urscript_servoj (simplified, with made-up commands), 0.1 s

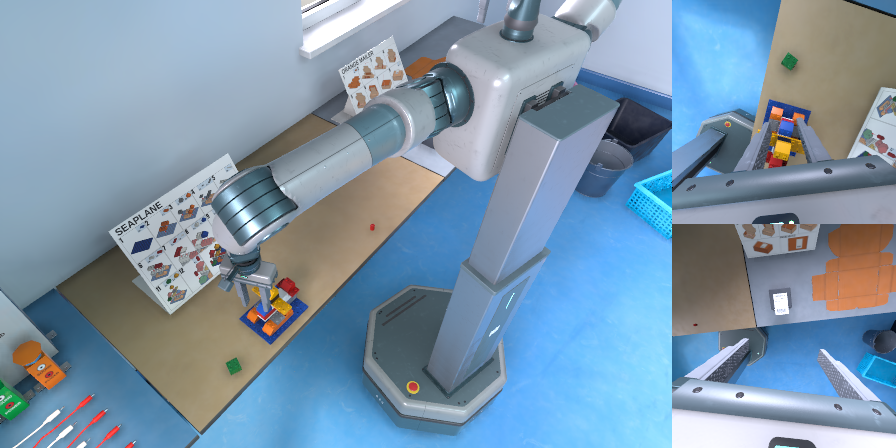R joints -4 124 8 123 121 -75 33, 413 -439 550, 0 0 -100, 0 -100 0, 128. L joints 56 106 -114 116 -112 36 -33, 179 627 143, 0 0 -100, 78 62 0, 48. Torso joints 886. Base. Camera -468 846 1168, 54 -40 -74, -59 -80 0
right: servoj([-0.0720, 2.1635, 0.1438, 2.1464, 2.1095, -1.3033, 0.5683])
right: rq_move(0)
left: servoj([0.9825, 1.8469, -1.9811, 2.0189, -1.9478, 0.6343, -0.5728])
left: rq_move(160)
set_torso([0.886])
set_base([0.000, 0.000, 0.0000])

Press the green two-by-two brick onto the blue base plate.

right: servoj([-0.0767, 2.1632, 0.1434, 2.1476, 2.1060, -1.2993, 0.5700])
left: servoj([1.0217, 1.7934, -2.1491, 1.7600, -1.7000, 0.4544, -0.4239])
left: rq_move(156)
set_torso([0.888])
set_base([0.000, 0.000, -0.0002])
